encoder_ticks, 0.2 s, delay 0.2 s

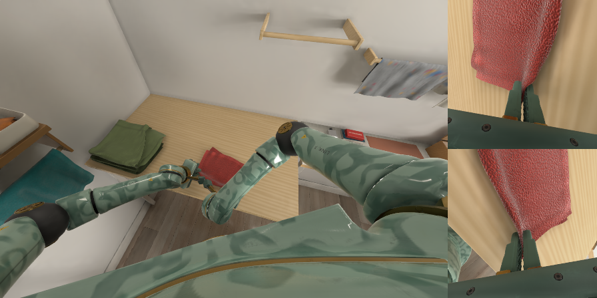R joints 65 8 -127 103 76 -119 113, 313 -113 830, 43 -40 -81, 56 -58 59, 5. L joints 50 25 -92 89 37 -48 -37, 449 21 827, 42 -40 -81, -57 58 -58, 5. Torso joints 431. Base. Head -14 54. Camera 108 -18 1458, 56 -14 -81, -25 -97 0
2789,2139,607,3219,2918,693,3333,5,2615,2336,1007,3060,2473,1499,1629,5,431,0,0,2048,1885,2667

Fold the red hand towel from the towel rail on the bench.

2789,2140,606,3219,2917,694,3332,22,2615,2335,1006,3060,2473,1498,1629,22,431,0,0,2048,1886,2666
